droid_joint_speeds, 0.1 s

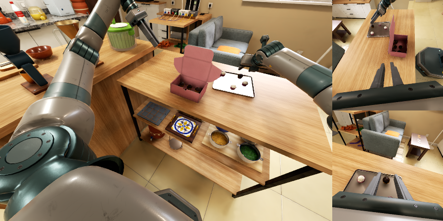R joints 89 7 -86 53 -125 52 43, 954 8 77, 75 17 -64, 22 -97 0, 47. L joints 88 55 -47 61 -76 107 -56, 678 469 214, 20 -58 -79, -94 -33 0, 20. Torso joints 537. Base. Camera 123 45 441, 57 37 -74, 54 -84 0

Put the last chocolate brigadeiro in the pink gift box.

[-0.12, -0.12, -0.02, -0.25, -0.03, -0.17, -0.07, 0.64, 0.00, 0.00, 0.00, 0.00, 0.00, 0.00, 0.00, 0.84, 0.001, 0.000, 0.000, 0.00]
